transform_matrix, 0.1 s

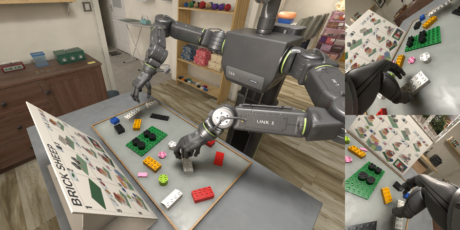R 539 -227 140, 0 0 -100, 100 0 0, 40, tips 13 13 104, 20 66 106, 5 65 105, -9 34 56, -18 33 50. L 554 90 56, 1 0 -100, -83 56 -1, 44, tips 13 -11 104, 20 -67 105, 6 -67 105, -8 -34 56, -18 -33 50. Base. Camera 864 376 535, -52 -62 -59, -77 63 1
right matrix: 0.002 1.000 0.002 0.539 1.000 -0.002 -0.004 -0.227 -0.004 0.002 -1.000 0.140; gripper: 0.040; thumb: 0.013 0.013 0.104; index: 0.020 0.066 0.106; middle: 0.005 0.065 0.105; ring: -0.009 0.034 0.056; little: -0.018 0.033 0.050
left matrix: -0.555 -0.832 0.007 0.554 -0.832 0.555 0.000 0.090 -0.004 -0.006 -1.000 0.056; gripper: 0.044; thumb: 0.013 -0.011 0.104; index: 0.020 -0.067 0.105; middle: 0.006 -0.067 0.105; ring: -0.008 -0.034 0.056; little: -0.018 -0.033 0.050
base: 0.000 0.000 0.000

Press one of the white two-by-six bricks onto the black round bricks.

right thumb: 0.013 0.012 0.104; ring: -0.009 0.034 0.055; little: -0.017 0.033 0.050
left matrix: -0.555 -0.832 0.007 0.554 -0.832 0.555 0.000 0.089 -0.004 -0.006 -1.000 0.056; index: 0.020 -0.068 0.105; ring: -0.008 -0.034 0.055
